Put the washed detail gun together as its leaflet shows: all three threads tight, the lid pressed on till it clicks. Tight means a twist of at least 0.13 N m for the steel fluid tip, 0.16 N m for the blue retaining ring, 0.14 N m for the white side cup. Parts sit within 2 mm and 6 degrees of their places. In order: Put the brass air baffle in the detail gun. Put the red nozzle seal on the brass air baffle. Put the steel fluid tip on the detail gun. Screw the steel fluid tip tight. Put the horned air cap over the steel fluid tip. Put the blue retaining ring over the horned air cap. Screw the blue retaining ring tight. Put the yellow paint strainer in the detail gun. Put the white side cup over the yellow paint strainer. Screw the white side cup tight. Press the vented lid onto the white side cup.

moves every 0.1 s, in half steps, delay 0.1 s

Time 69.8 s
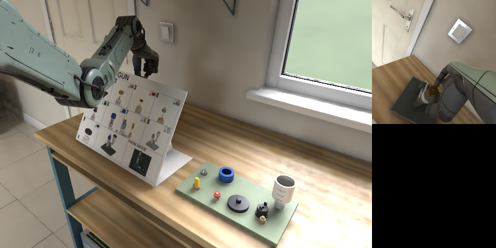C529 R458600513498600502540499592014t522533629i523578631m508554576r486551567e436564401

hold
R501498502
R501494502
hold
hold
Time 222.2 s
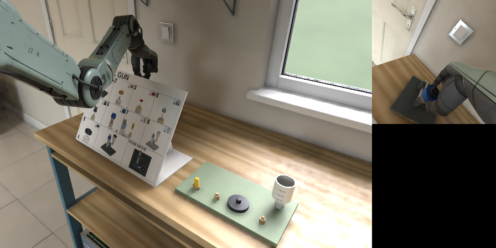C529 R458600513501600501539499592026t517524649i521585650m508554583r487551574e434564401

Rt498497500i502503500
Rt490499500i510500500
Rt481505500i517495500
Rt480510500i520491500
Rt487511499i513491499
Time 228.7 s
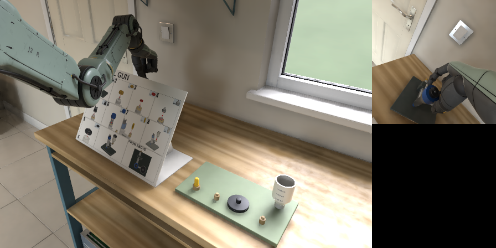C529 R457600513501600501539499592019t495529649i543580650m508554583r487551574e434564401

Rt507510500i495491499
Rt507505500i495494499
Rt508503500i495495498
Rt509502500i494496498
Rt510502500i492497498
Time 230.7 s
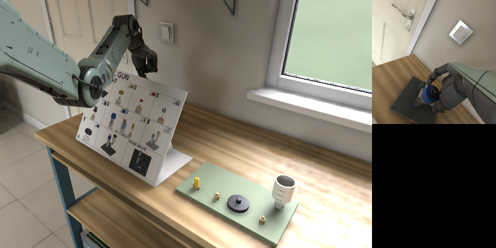C529 R457600513501600501539499592017t495531649i544579650m508554583r487551574e434564401

Rt507507500i494493499
Rt507504500
Rt507503500i494496498
Rt509502500i493497498
Rt511502499i491498498
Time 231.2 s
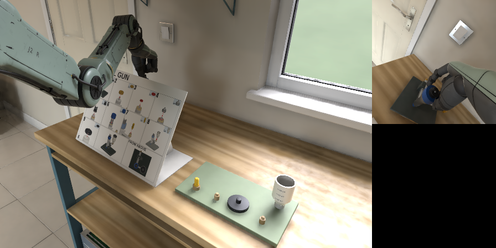C529 R457600513501600501539499592014t499533649i540578650m508554583r487551574e434564401

Rt513502499i490497498
Rt514503499i490496499
Rt513505499i491495499
Rt511507499i492494499
Rt506500500i494501500
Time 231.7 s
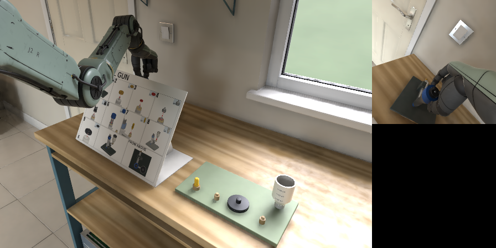C529 R458600513501600501539499592026t514525649i524585650m508554583r487551574e434564401

Rt503498500i497503500
Rt502496500i500505500
Rt498497500i503504500
Rt490500500i511500500
Rt482505500i518495500
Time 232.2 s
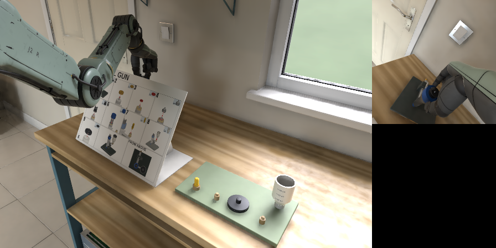C529 R457600513501600501539499592032t518521649i521590650m508554583r487551574e434564401

Rt480510499i519491499
Rt486510499i512490499
Rt496510500i503491499
Rt504510500i497491499
Rt507509500i495492499
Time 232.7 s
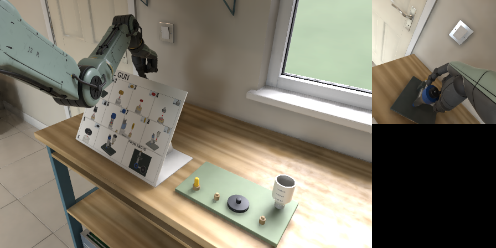C529 R457600513501600501539499592016t495531648i543578649m508554583r487551574e434564401

Rt507505500i495494499
Rt508503500i495495499
Rt509502500i493496499
Rt511502500i492497499
Rt512502499i490498498
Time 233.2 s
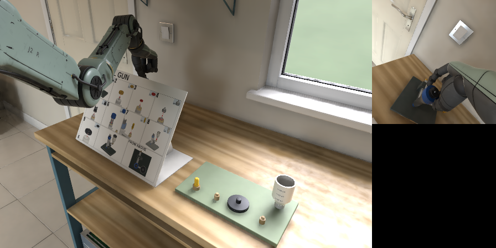C529 R458600513501600501539499592016t501531648i538579650m508554583r487551574e434564401

Rt514503499i490497498
R499500498t514504499i490496498
Rt512506499i491494499
Rt510507499i494494499
Rt505499500i497501500
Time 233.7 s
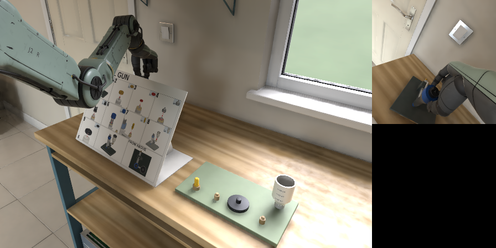C529 R458600513501600501539499592026t516525649i522585650m508554583r487551574e434565401

Rt502496500i499504500
Rt501496500i501504500
Rt494498500i507502500
Rt484502500i515498500
Rt479508500i519492500
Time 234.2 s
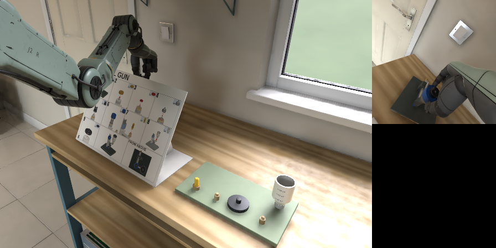C529 R457600513501600501539499592032t515521649i525589650m508554583r487551574e434564401

Rt482510500i516491500
Rt493510499i507491499
Rt502510500i499491499
Rt507510500i495491499
Rt507506501i495493499
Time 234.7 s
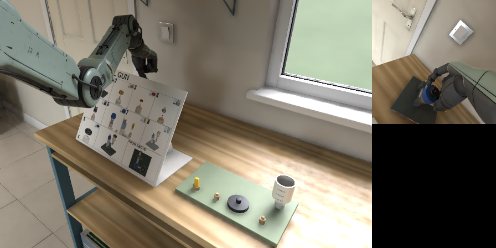C529 R457600513501600501539499592013t497534648i542577650m508554583r487551574e434564401

Rt507504500
Rt508503500i494496498
Rt510502499i492497498
Rt512501499i490497498
Rt513502499i489497498
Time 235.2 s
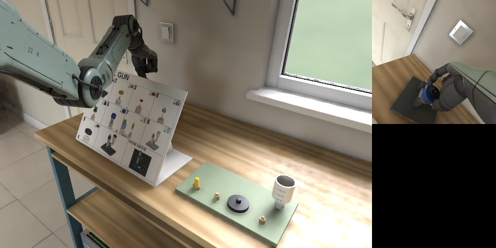C529 R457600513501600501539499592016t501532648i538580650m508554583r487551574e434564401

Rt513503499i489496498
Rt513505499i491495498
Rt511507499i493493499
Rt506499500i496500500
Rt502497500i498503500
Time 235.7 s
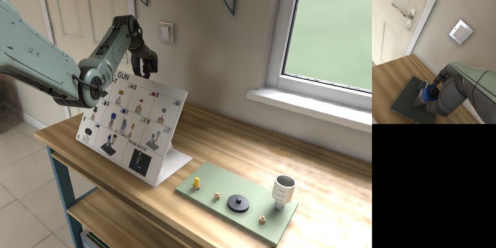C529 R458600513501600501539499592026t517525648i522585649m508554583r487551574e434564401

Rt501496500i500505500
Rt496497500i504503500
Rt488500500i512499500
Rt480506500i518494500
Rt480510500i518491500
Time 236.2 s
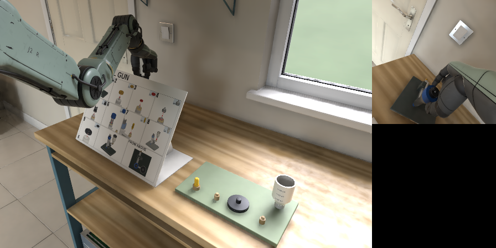C529 R457600513501600501539499592031t510521649i529588650m508554583r487551574e434564401

Rt489510500i511491500
Rt499510500i502491500
Rt505510500i496491499
Rt507509499i495491498
Rt507504500i495494498
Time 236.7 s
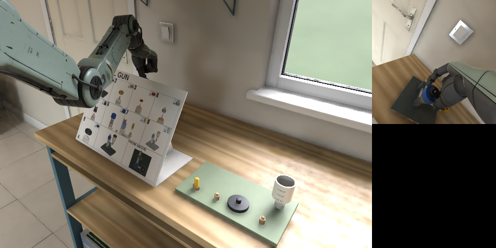C529 R457600513501600501539499592012t497534649i542577650m508554583r487551574e434564401

Rt508503500i495495498
Rt509502500i493497498
Rt511502500i491497499
Rt513502500i490497499
Rt513503499i489497498
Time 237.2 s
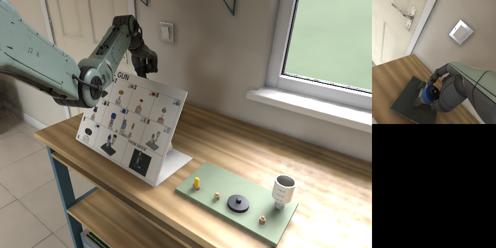C529 R457600513501600501539499592019t504530649i535581650m508554583r487551574e434564401

Rt513504499i490495498
Rt512506498i492494498
Rt510507499i495493499
Rt504498500i497502500
Rt502496500i499505500
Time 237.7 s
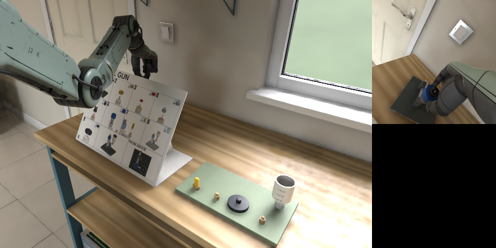C529 R458600513501600501539499592026t518524649i521585650m508554583r487551574e434565401

Rt499496500i502505500
R500500500t491499500i509502500
Rt482504500i516496500
Rt479509500i519491500
Rt485511500i514490500
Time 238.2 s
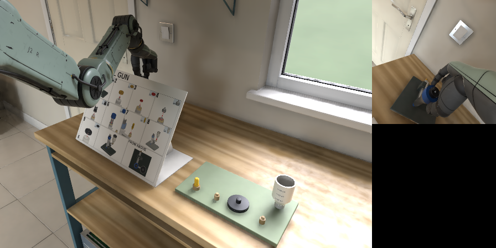C529 R457600513501600501539499592031t509521649i530589650m508554583r487551574e434564401

Rt495510499i505491499
Rt503510500i498491499
Rt507509500i495491499
Rt507505500i495494499
Rt508503500i495495499
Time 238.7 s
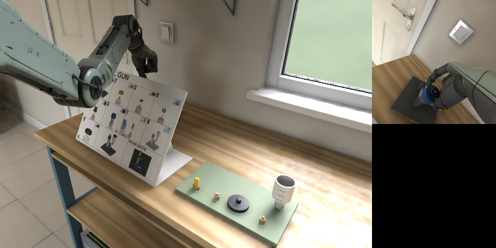C529 R457600513501600501539499592012t497535649i542576650m508554583r487551574e434564401

Rt509502500i494496498
Rt510502500i492497498
Rt512502499i491498498
Rt513502499i489497498
Rt514504499i490496499
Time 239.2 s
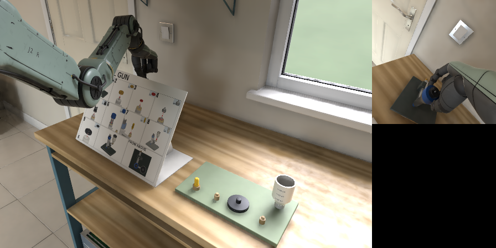C529 R458600513501600501539499592019t504529649i535581650m508554583r487551574e434564401

Rt513505499i491494499
Rt510507499i493494499
Rt505499500i496501500
Rt502496500i498504500
Rt501496500i500505500
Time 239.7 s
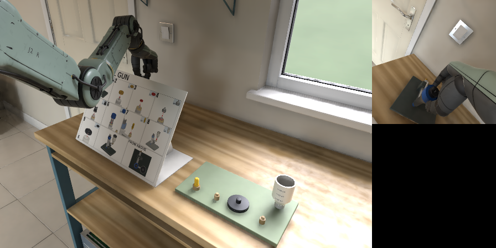C529 R458600513501600501539499592027t517524649i520585650m508554583r487551574e434565401

Rt495498500i505503500
Rt486502500i514498500
Rt480507500i520493500
Rt482510500i518490500
Rt491510499i509491499
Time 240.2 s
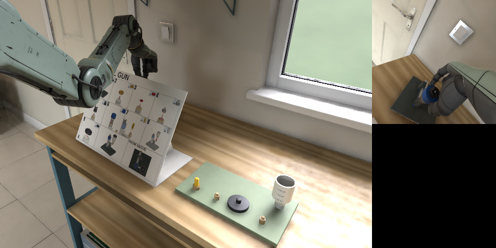C529 R457600513501600501539499592028t504523649i535587650m508554583r487551574e434564401

Rt500510500i500491499
Rt506510500i495491499
Rt508506501i495493499
Rt507504500i495494499
Rt508503500i494495498
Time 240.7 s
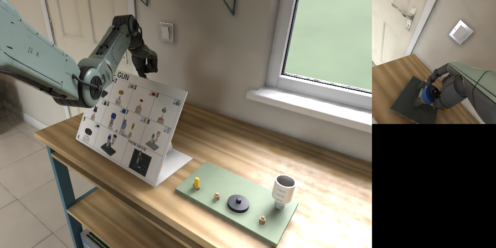C529 R457600513501600501539499592012t498534649i542577650m508554583r487551574e434564401

Rt509502499i492497498
Rt511502499i491497498
Rt513502499i490497498
Rt514503499i490496498
Rt513505499i490495498
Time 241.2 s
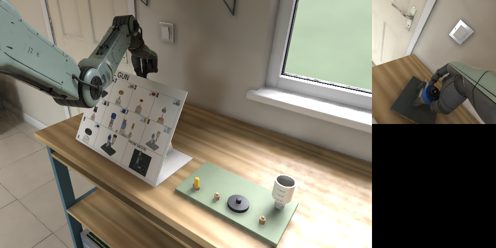C529 R458600513501600501539499592021t506528648i533583650m508554583r487551574e434564401

Rt511506499i492494499
Rt506499500i495500500
Rt503498500i498502500
Rt501496500i499504500
Rt498497500i503503500
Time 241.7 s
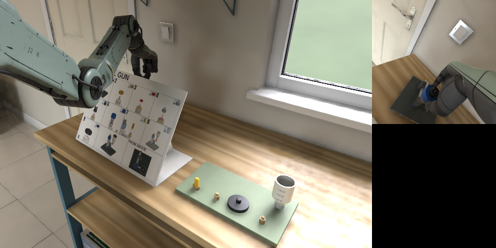C529 R458600513501600501539499592028t518523648i521587650m508554583r487551574e434564401

Rt490499500i510501500
Rt482505500i518495500
Rt480510500i519491500
Rt487510500i513490500
Rt496510500i503491500
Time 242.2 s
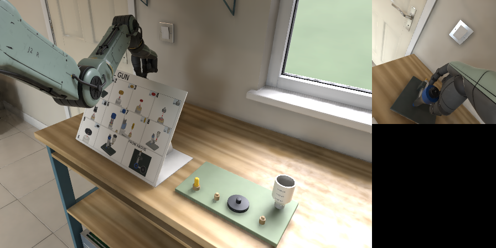C529 R457600513501600501539499592025t500525649i539584650m508554583r487551574e434564401

Rt504510500i496491499
Rt506509499i494491498
Rt507505500i495494498
Rt508503500i495495498
Rt509502500i493497498
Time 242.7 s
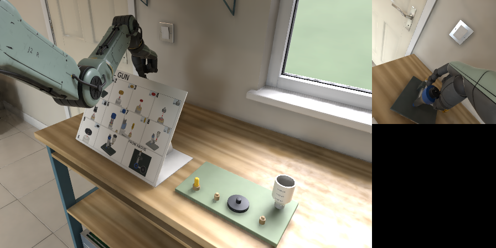C529 R457600513501600501539499592012t497535648i541577650m508554583r487551574e434564401

Rt511502500i492497499
Rt512502500i490497499
Rt513502499i490496498
Rt514504499i490496498
Rt512506498i491494498
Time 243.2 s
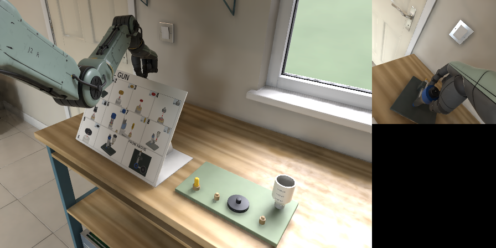C529 R458600513501600501539499592023t510526649i529584650m508554583r487551574e434564401

Rt510507499i494493499
Rt504499500i496502500
Rt502496500i499505500
Rt500496500i501505500
Rt493498500i507502500
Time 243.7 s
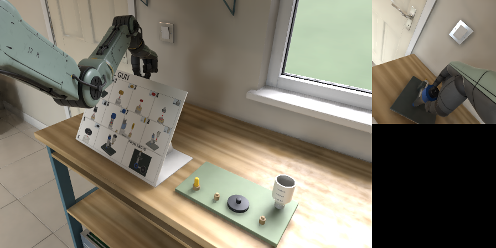C529 R457600513501600501539499592030t518522649i520588650m508554583r487551574e434564401

Rt484503500i515497500
Rt480508500i520492500
Rt483510500i517490500
Rt493510499i507491499
Rt501510500i498491499
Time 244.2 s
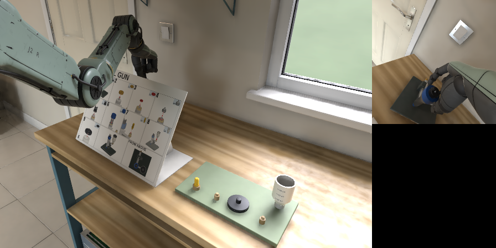C529 R457600513501600501539499592020t495528649i544581650m508554583r487551574e434564401

Rt506510500i494491499
Rt507506500
Rt507504500i495495499
Rt508502500i494496498
Rt510502500i492497498
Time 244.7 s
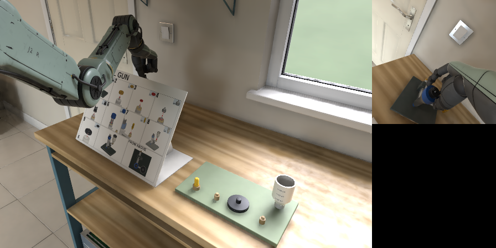C529 R457600513501600501539499592012t498534648i541577650m508554583r487551574e434564401

Rt512502499i491497498
Rt513502499i490497498
Rt514504499i490496498
Rt513505499i491495499
Rt511507499i493494499
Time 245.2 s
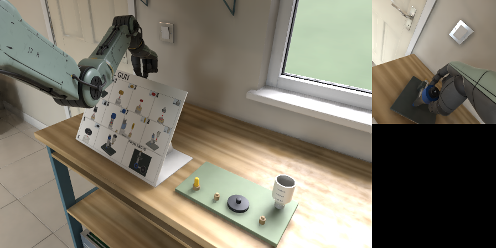C529 R458600513501600501539499592025t512525649i527584649m508554583r487551574e434564401

Rt506500500i495501500
Rt503497500i498503500
Rt501496500i499505500
Rt497497500i504503500
Rt488501500i512500500
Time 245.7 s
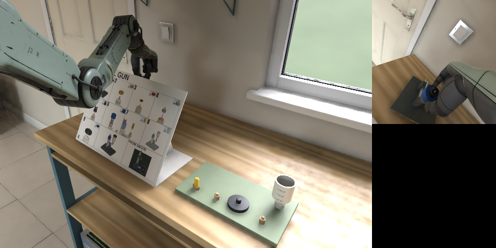C529 R457600513501600501539499592031t518521649i520589650m508554583r487551574e434564401

Rt481506500i519494500
Rt480510500i518490500
Rt489510500i511490500
Rt498510500i502491499
Rt505510500i496491499
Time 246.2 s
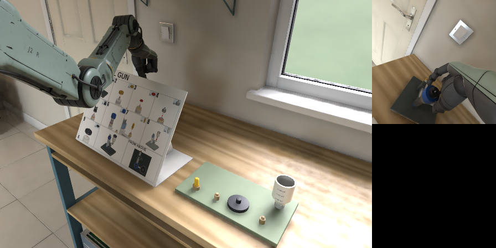C529 R457600513501600501539499592017t495530649i544579650m508554583r487551574e434564401

Rt506509499i494492498
Rt507504500i495494499
Rt508503500i495495498
Rt510502500i493497498
Rt511502499i491498498
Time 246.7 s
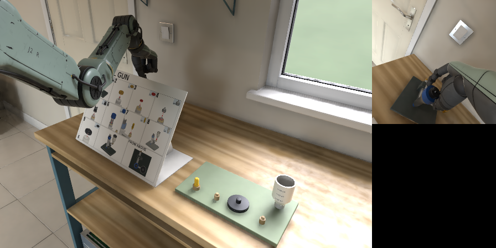C529 R457600513501600501539499592014t499533648i540578650m508554583r487551574e434564401

Rt513502499i490497498
Rt514503499i490496498
Rt513504499i490495499
Rt512506499i492494499
Rt509507499i494493499
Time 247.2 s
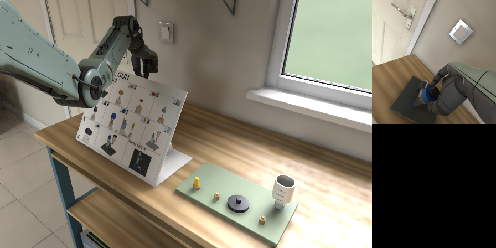C529 R458600513501600501539499592025t512525648i526585650m508554583r487551574e434565401

Rt504498500i497502500
Rt501496500i499505500
Rt499496500i502504500
R500500500t492499500i509501500
Rt483504500i517496500
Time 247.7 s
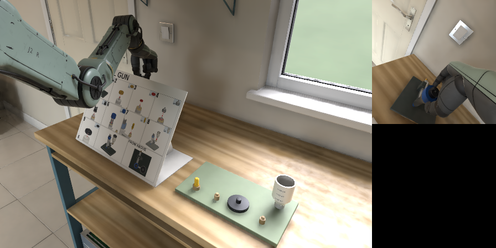C529 R457600513501600501539499592032t518521649i522589650m508554583r487551574e434564401

Rt479509500i519492500
Rt485510500i514490500
Rt495510499i505491499
Rt503510500i498491499
Rt506509500i494491499
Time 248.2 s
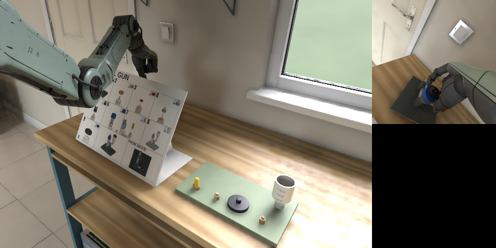C529 R457600513501600501539499592014t496533648i543578650m508554583r487551574e434564401

Rt507505501i495494499
Rt508504500i495495498
Rt509503500i494496498
Rt510502499i492497498
Rt512502499i491497498
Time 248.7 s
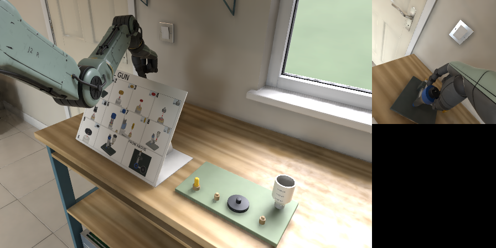C529 R458600513501600501539499592015t500533649i540579650m508554583r487551574e434564401

Rt513502499i490497498
Rt514504499i490496499
Rt513505499i491495499
Rt511507499i493494499
Rt505499500i496501500
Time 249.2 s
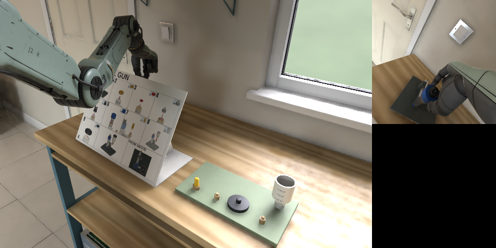C529 R458600513501600501539499592026t516525649i523585650m508554583r487551574e434565401

Rt502496500i498504500
Rt501496500i500505500
Rt495498500i505503500
Rt486502500i514498500
Rt479507500i519493500
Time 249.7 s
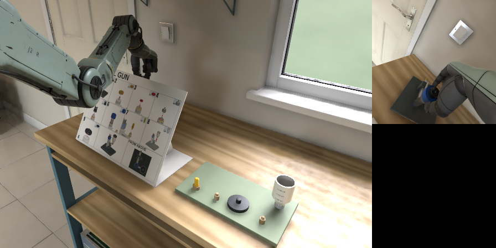C529 R457600513501600501539499592032t518521649i522590650m508554583r487551574e434564401

Rt481510500i517490500
Rt491510499i509491499
Rt500510500i500491499
Rt506510500i495491499
Rt508506500i495493499
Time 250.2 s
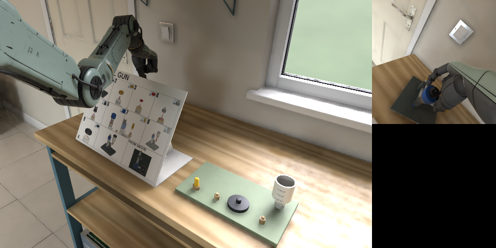C529 R457600513501600501539499592013t496534649i542577649m508554583r487551574e434564401

Rt507504500i495495499
Rt508503500i495496498
Rt509502500i493497498
Rt511502500i491497499
Rt513502500i490497499
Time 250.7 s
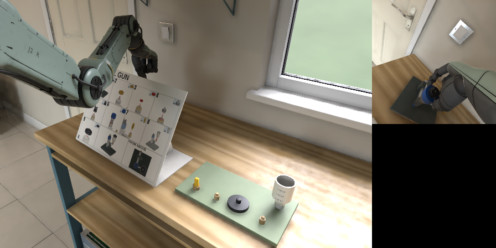C529 R458600513501600501539499592016t501532648i538579650m508554583r487551574e434564401

Rt514503499i490496498
Rt513505498i490495498
Rt512507498i492494498
Rt506500500i494501500
Rt504498500i498503500
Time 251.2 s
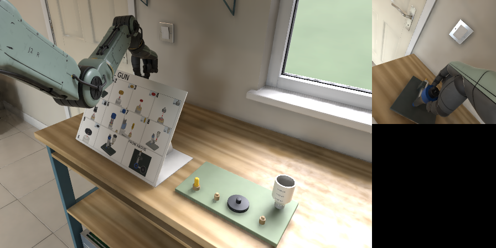C529 R458600513501600501539499592026t516524648i522585649m508554583r487551574e434564401

Rt502496500i500505500
Rt498497500i503504500
Rt489500500i510501500
Rt481505500i517495500
Rt480510500i519491500
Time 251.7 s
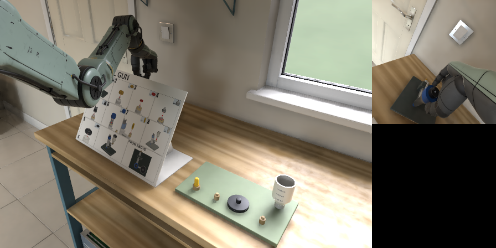C529 R457600513501600501539499592032t511521649i528589650m508554583r487551574e434564401

Rt487510500i513490500
Rt497510500i504491500
Rt504510500i496491499
Rt507509500i494491499
Rt507505500i495494499
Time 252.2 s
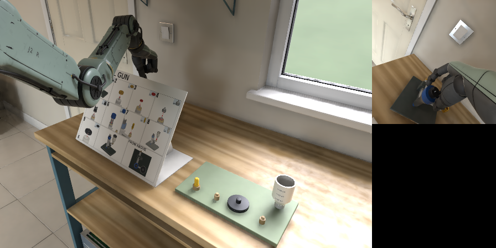C529 R457600513501600501539499592013t497534649i542577650m508554583r487551574e434564401

Rt508503500i495495498
Rt509502500i494496498
Rt511502499i492497498
Rt512502499i490498498
Rt513503499i489497498
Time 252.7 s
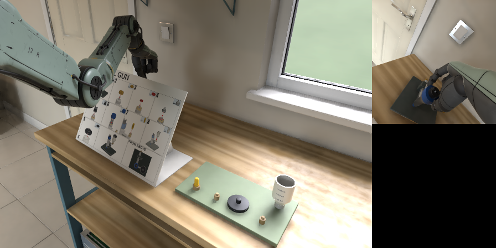C529 R458600513501600501539499592019t503529648i536581650m508554583r487551574e434564401

Rt514504499i490496498
Rt512506499i491494499
Rt510507499
Rt504499500i496502500
Rt502496500i499505500
